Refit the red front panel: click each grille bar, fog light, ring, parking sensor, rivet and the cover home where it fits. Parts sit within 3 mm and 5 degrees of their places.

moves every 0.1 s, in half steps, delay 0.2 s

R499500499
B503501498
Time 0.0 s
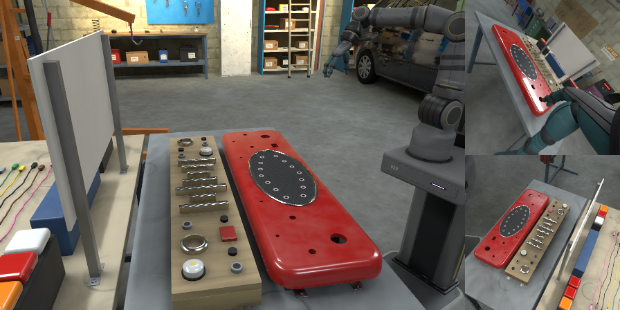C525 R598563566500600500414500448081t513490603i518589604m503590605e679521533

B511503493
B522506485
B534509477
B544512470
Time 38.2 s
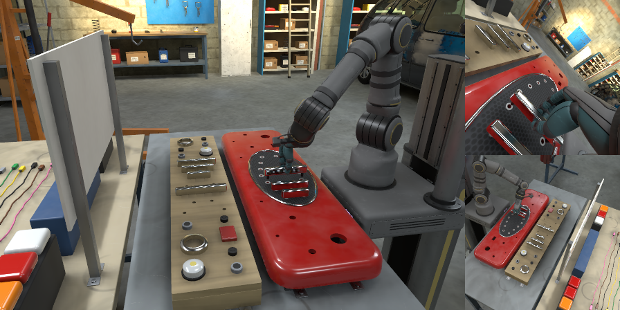C525 R537607457500600502482498598009t512529604i517551605m503551605e598521473

R498514507
R497512508
R497512506
R499512501
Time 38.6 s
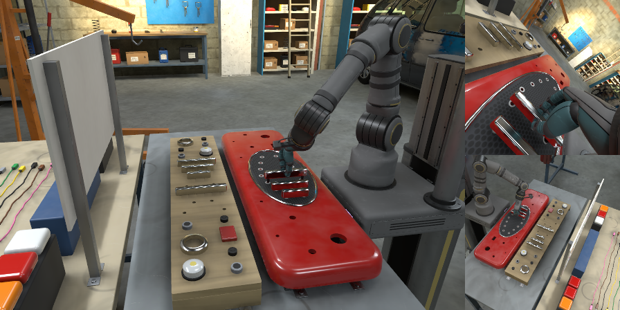C525 R538609457501600501482499598009t512529604i517550605m503551605e597521472

R500512500
R500512500
hold
hold
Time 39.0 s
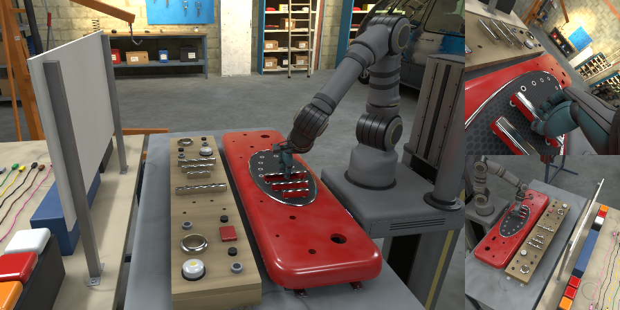C525 R537611458501600501482499598009t512529604i517550605m503551605e596521472

hold
R499504501
R499508501t502521492i500486494m501492496
R499512501t503529486i499480491m501489495
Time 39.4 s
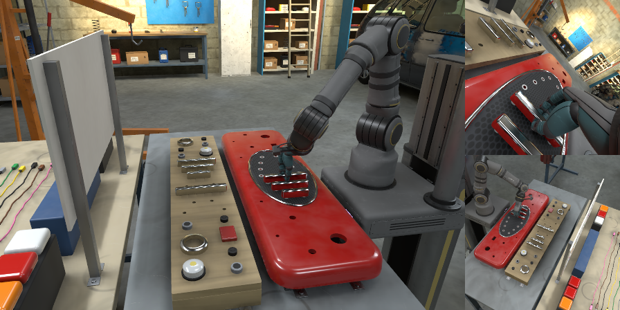C525 R537612458501600501482499598009t512529604i517550605m503551605e596522471

R499516501t504530485m501489495
R497518500
R497520500
hold
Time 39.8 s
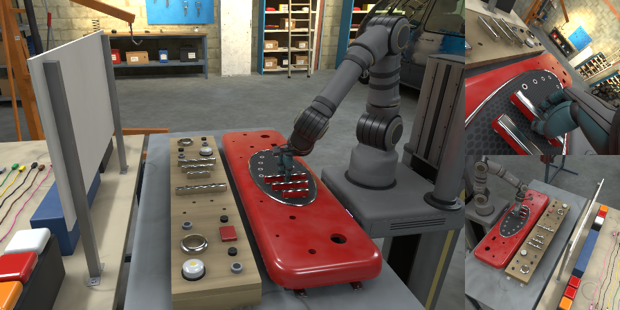C525 R538613458501600501482499598008t513529604i521549605m504550605e595522471

R497518500500498500500
hold
hold
hold
R497510500t501516494i497490496m500495498
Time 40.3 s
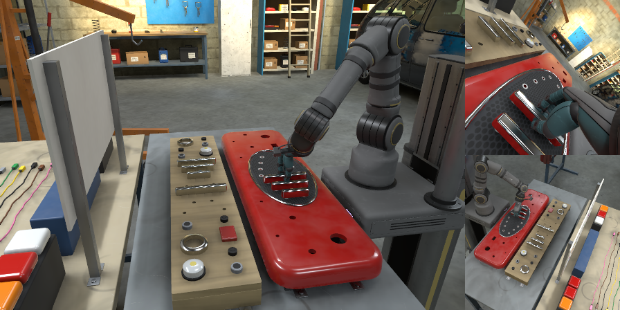C525 R538613458500600501482499598008t513529604i521549605m504550604e595522471

R497502500t500500501i500499500m500499500
R497500500t500499500i500501500m500501500
R497496500t500499500i501501500m500502500
Rt500499499i501502500m500502500
R497494500t500498500i501502500m500503500
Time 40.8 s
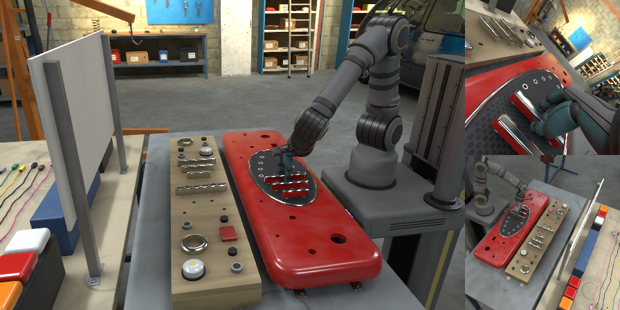C525 R537613458500600501482499598012t513527605i521551605m504551605e596522471

R499494501t500497500i501503500
R499492501t500498500i500502500m500501500
R499480501t500498500i498501500m500501500
R494466500t500498500i497502500m499502500
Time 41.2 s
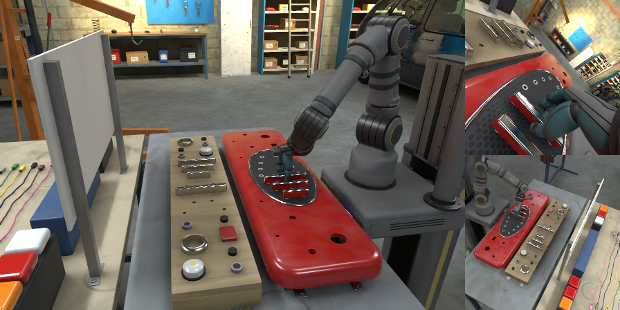C525 R537612458500600501481499598017t513525605i522554605m504554605e596522471

R465460495
R432462490i498501500
R399474483500502500500
R379486480
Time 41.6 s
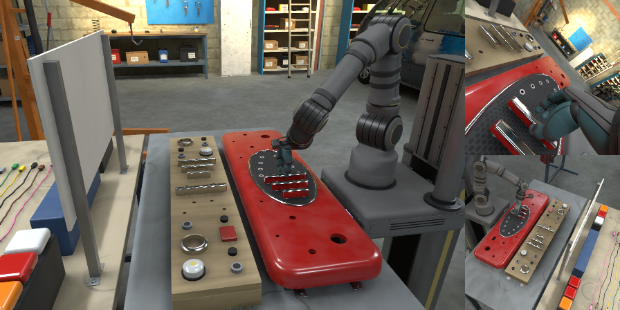C525 R535607457500600501481499598020t513523604i519556605m504556605e597521472

R369496478
R366500478499502501500
R366502478
R366502478497502503500
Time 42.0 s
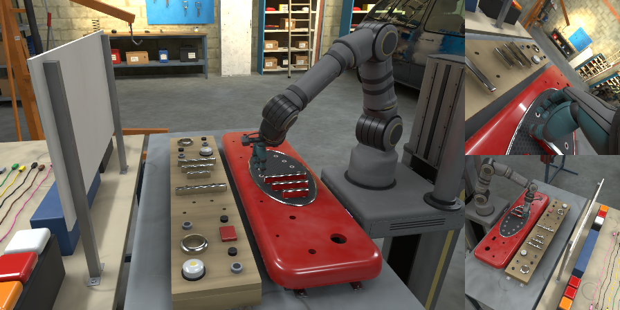C525 R517605454501600501482499598021t513522604i518556605m503556605e586525466

R366502478
R370504480
R384510480499500501500
R406520485
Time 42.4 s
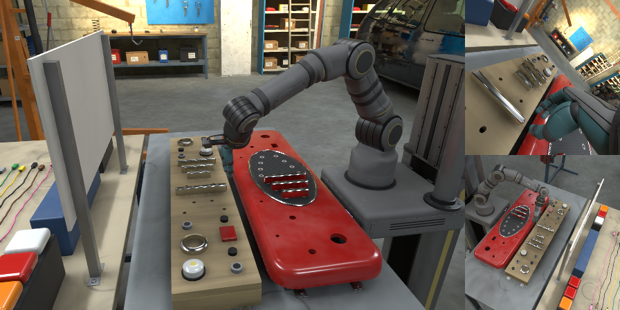C525 R493605450501600501483500599021t513522604i518556605m503556605e568537457

R435526490
R460526496
R482518498
hold
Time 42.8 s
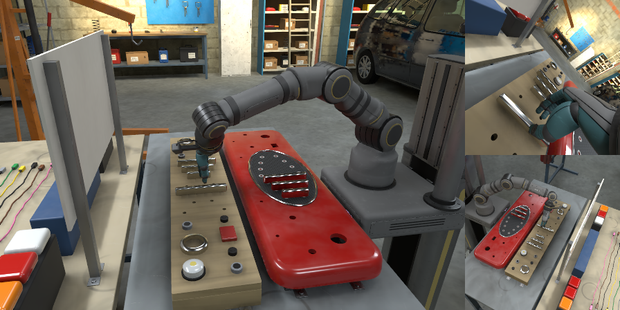C525 R480609448501600500484500599021t513522604i518556605m503556605e558549454

R499504501
hold
hold
hold
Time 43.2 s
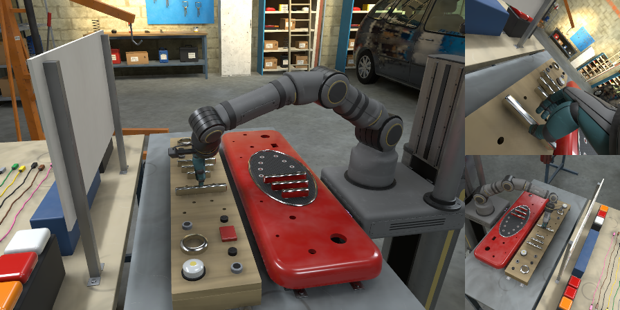C525 R480610448500600500483500599021t513522604i518556605m503556605e557550454

hold
R501512501
R501526501
R501534501
R500532503
R500522503
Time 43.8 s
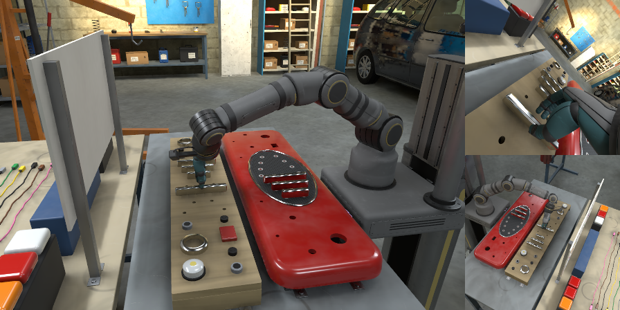C525 R480613448500600500483500599021t513522604i518556605m503556605e557550453

hold
hold
Rt500503500i499497500m500498501
Rt500505500i499495500m500496501
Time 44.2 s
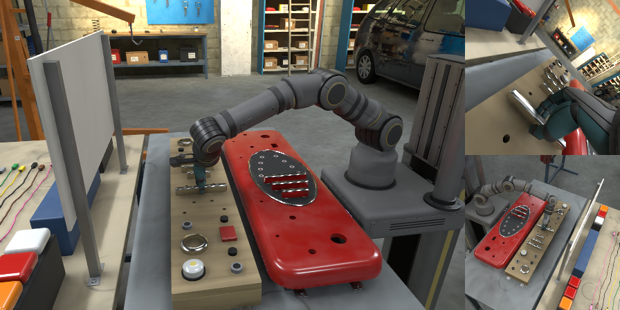C525 R480616448500600500483500599021t513522604i518556605m503556605e557551453

Rt500505500i500495500m500495500
Rt500505500i500495500m500494500
Rt500505500i500495500m500494500
Rt500501499i500499499m500499499
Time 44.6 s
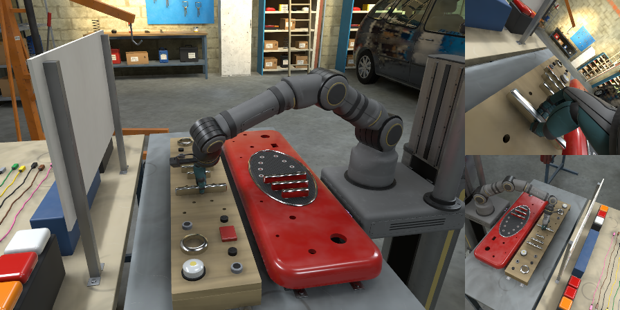C525 R480616448500600500483500599013t513527605i518551606m503552605e557551453

Rt501507497i500496498m500499498
R500500500t501513496i500494497m500498498
Rt501515495i499492497m500496498
Rt501513496
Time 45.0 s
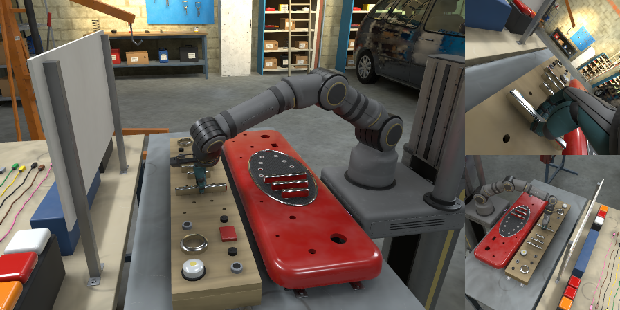C525 R480616448500600500483500599010t513528604i518550605m503551605e557551453

Ri499491497
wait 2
R500488503
R500478503
R500464503
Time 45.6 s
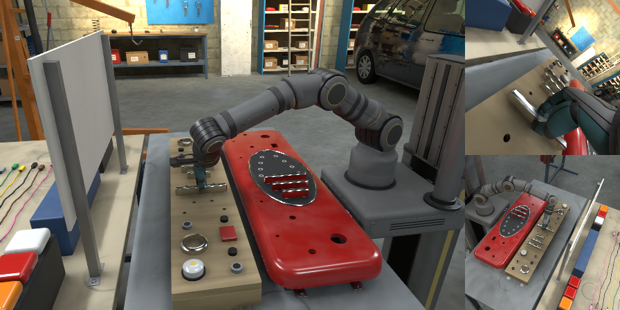C525 R480616448500600500483500599009t513528604i517550605m503551605e557551453

R501458501
R506446503
R518438508
R550440521
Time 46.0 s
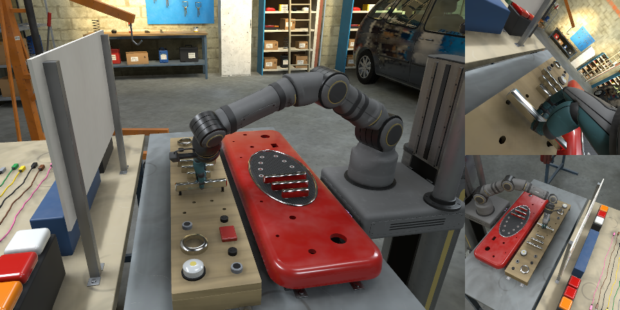C525 R480611448500600500483500599009t513528604i517550605m503551605e558549454

R588450535
R619468547
R637482554
R643494557503500500500
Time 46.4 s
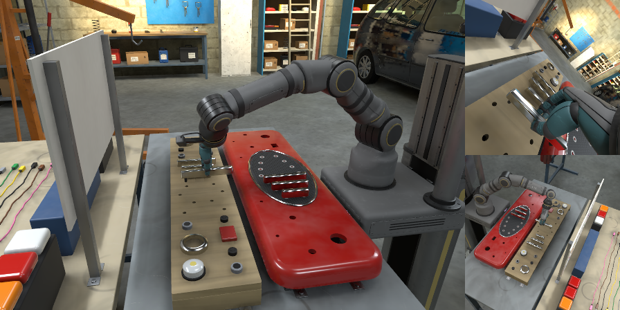C525 R486603450500600500483500599009t513528604i517550605m503551605e564541456

R644498559
R643500557
R640500557
R630506553
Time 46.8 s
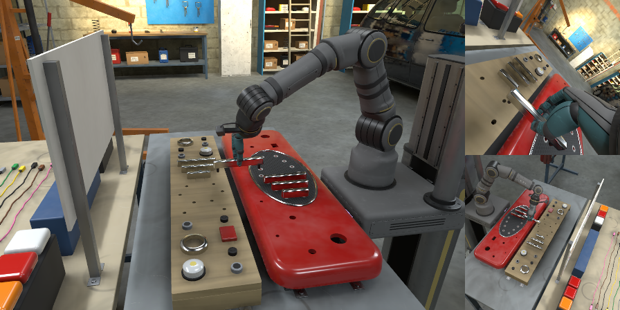C525 R508600458499600501483499599009t513528604i517550605m503551605e582527464

R613512547
R581520533
R549524520
R522520509
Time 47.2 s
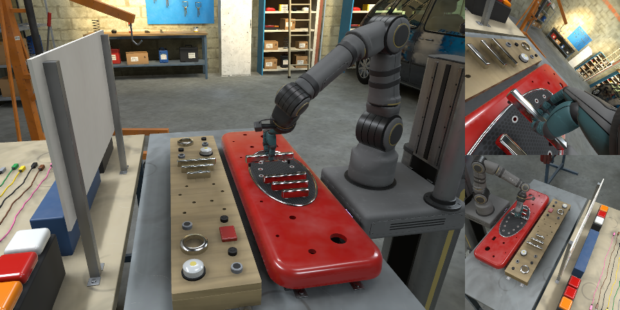C525 R531601467499600501483499599009t513528604i517550605m503551605e601521477

hold
hold
hold
hold
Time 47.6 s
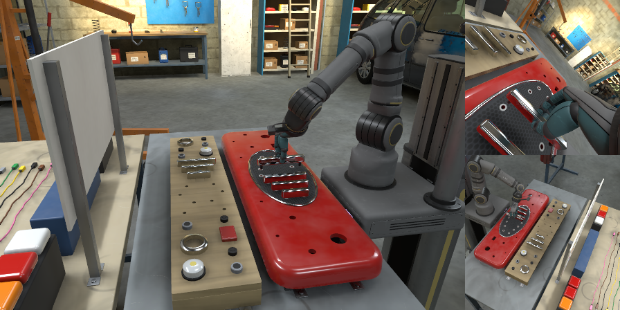C525 R535604469499600501483499599009t513528604i517550605m503551605e602521478

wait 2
R497502500
R499506499
R499510496
R499512496
R499514496
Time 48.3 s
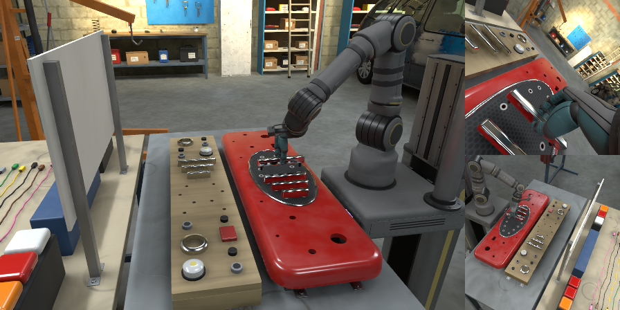C525 R535605469500600501483499599009t513528604i517550605m503551605e602521477

R499514496
R500514497499500501500
R500514500
R498514504
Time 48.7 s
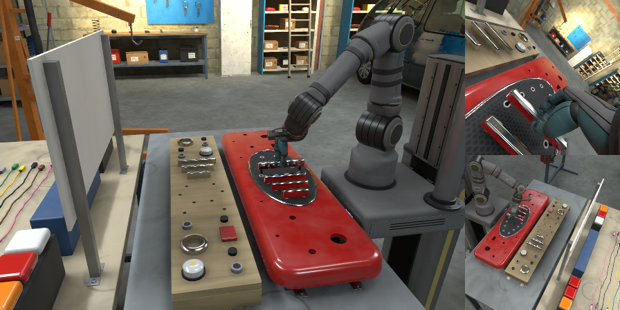C525 R535607468500600501483499599009t513528604i517550605m503551605e601521477

R498512507t500512496
R497512506
R497512503
R499512501
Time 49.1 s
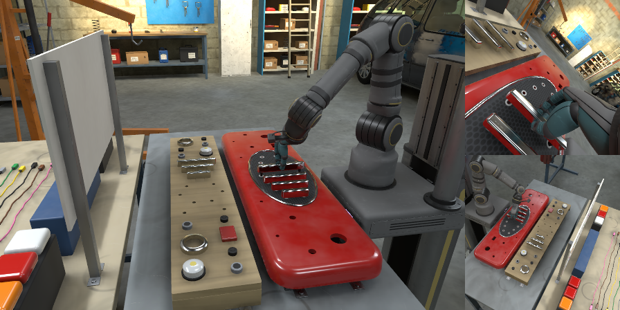C525 R535609468499600501483499599009t512528604i517550605m503551605e600521476

R500514500
R500512500
hold
hold
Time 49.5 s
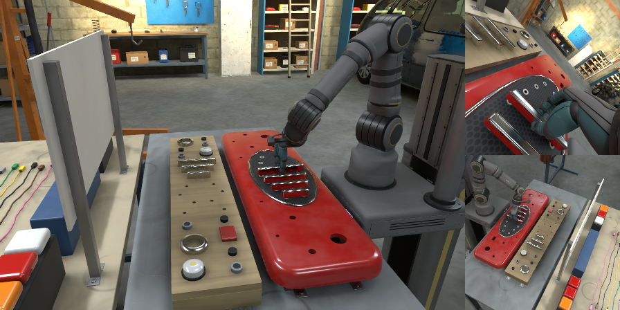C525 R535611468499600501483499599009t512528604i517550605m503551605e599521475

hold
R499502501
R499506501t502520492i500487495m501493497
R499512501t503529486i499481491m501490495
R499516501
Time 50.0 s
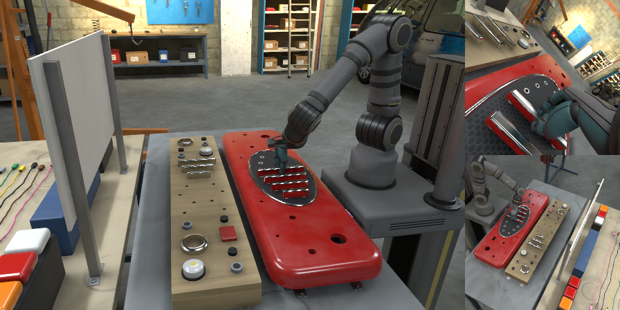C525 R535612468499600501483499599009t512528604i517550605m503551605e598521475

R499518501t503529486i497481491m500490496
R497520500i494483492m500491497
Ri495482492
hold
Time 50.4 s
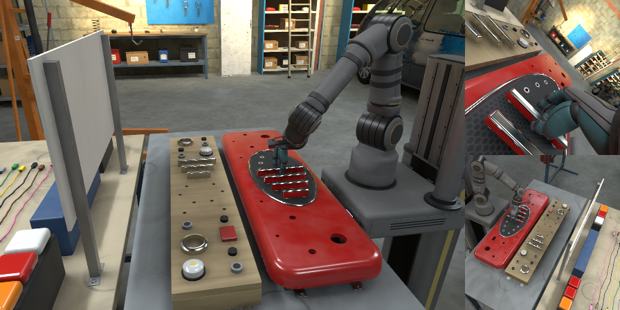C525 R535613468498600501484499599008t513529604i519549605m504550604e598521474

hold
R500510503t504522490i501485494m500492497
R500502503t501508498i500495498m500497499
R500498503t500499500i499500500m500501500
R499496501i499501500
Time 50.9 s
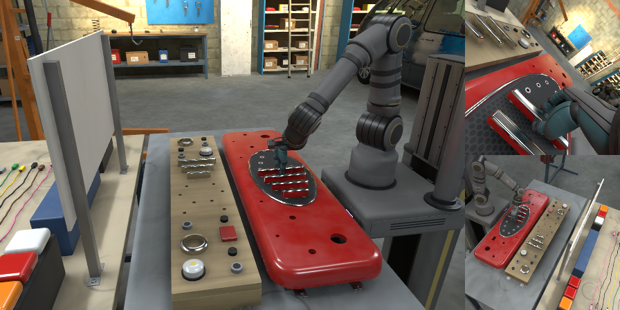C525 R535613468498600501483499599008t511529604i517550605m503550605e598521475

Rt500499500i499502500m500502500
R500496500t500499500i499502500m500502500
R500496500t500498500i499503500m500503500
R499490501t500498500
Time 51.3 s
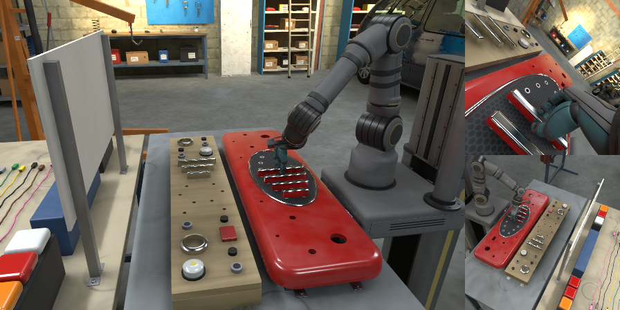C525 R535613468499600501483499599013t511526604i515552605m503552605e598521475

R499476501t500497500i500502500
R491462505t501498500i502501500m500501500
R460458516t501498500i502501500m500501500
R420464529i502501500
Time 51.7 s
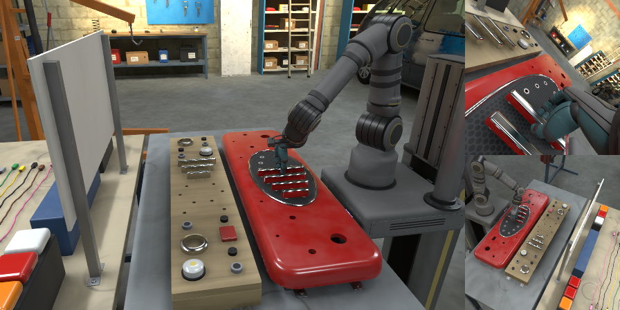C525 R535611468499600501483499599018t511524604i515554605m503555605e599521475

R386478540
R369490548t501500500
R363498550500500500500m500501500
R359500552500500500500
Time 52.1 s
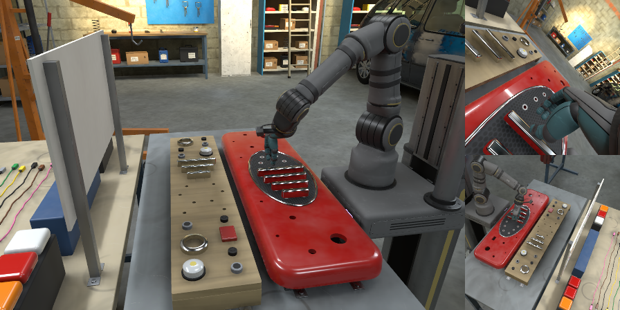C525 R526605471499600500483499599020t512523604i517555605m503555605e596521474

R359500552
R359500552
R359502552
R363504550499500501500
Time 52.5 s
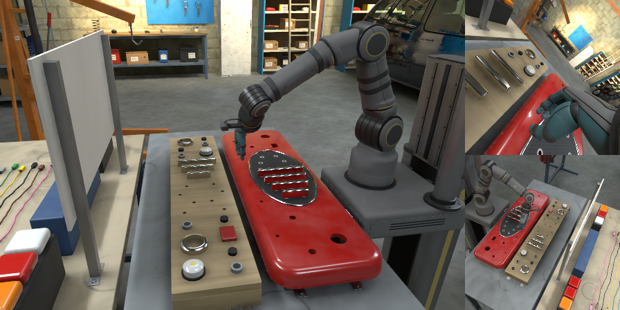C525 R504605479500600500484500599021t513523604i517556605m503556605e581526469

R374510545
R393518538
R426526526
R454528516
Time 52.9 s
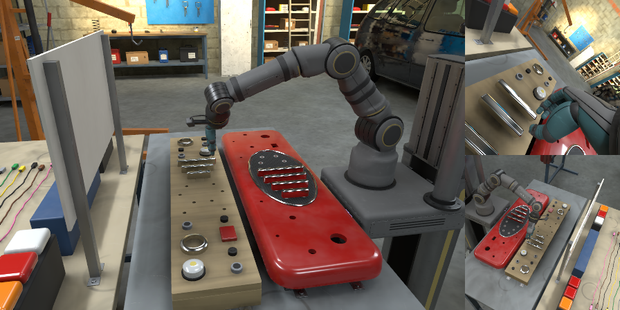C525 R483605487501600500484500599021t513523604i517556605m503556605e564536468

R479522507
hold
hold
hold
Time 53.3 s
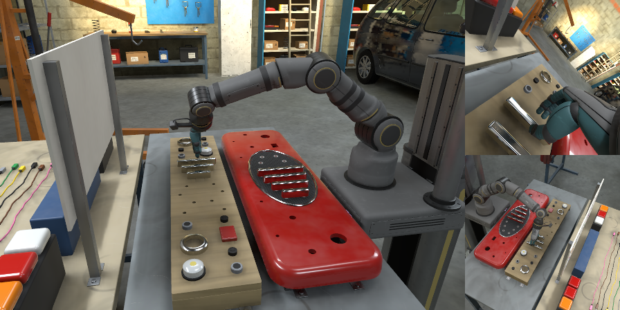C525 R473609491500600500484500599021t513523604i517556605m503556605e556544468

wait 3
R498514504
R498526504
R497536506
R497532503
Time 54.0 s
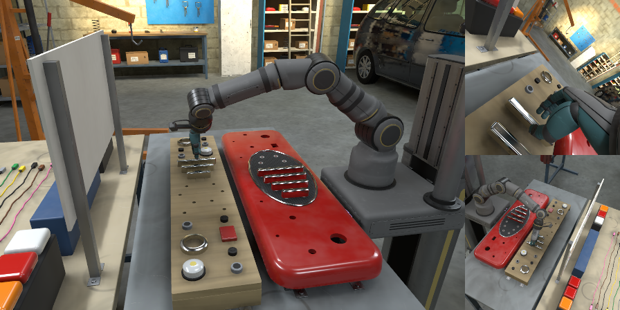C525 R473610491500600500484500599021t513523604i517556605m503556605e556544468

R499522501
hold
hold
Rt500502500i501498500m500498500
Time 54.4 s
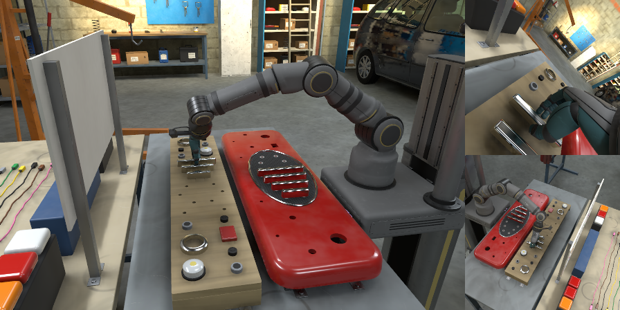C525 R472615491500600500484500599021t513523604i517556605m503556605e554546468

R501500501t500504500i501496500m500496500
Ri500496500m500496500
Rt500504500i500496500m500496500
Rt500503500i500496500m500496500
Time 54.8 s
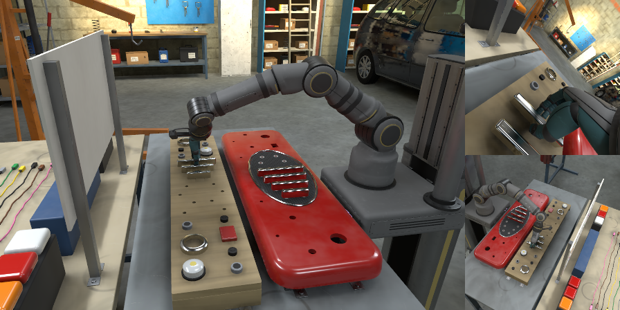C525 R472616491500600500484500599017t513524604i518554605m503555605e554546468

Rt500499500i500495500m500496500
Rt500501500i500499500m501500500
Rt500507498i500497498m501500499
Rt501513497i499495498m500499499
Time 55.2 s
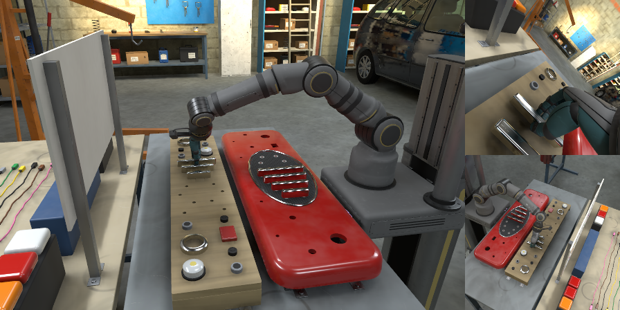C525 R472616491500600500484500599012t513526605i518550606m503550605e555546468

Rt501514495i499493497m500496498
Rt501512496i499492497
Ri500491497m500494498
Rm500495498
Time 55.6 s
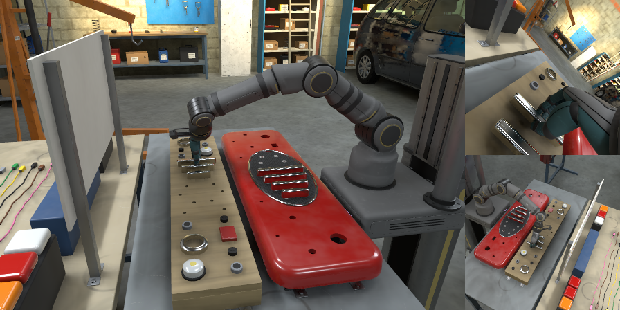C525 R472616491500600500484500599010t513529604i517550605m503551605e555546468

Rt501512496
hold
hold
R500488500
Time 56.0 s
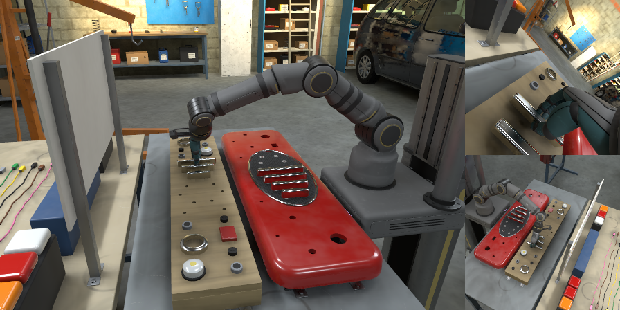C525 R472616491500600500484500599009t513528604i518550605m503551605e555546468

R500478500
R500466500
R500458500
R506450500
R516442499
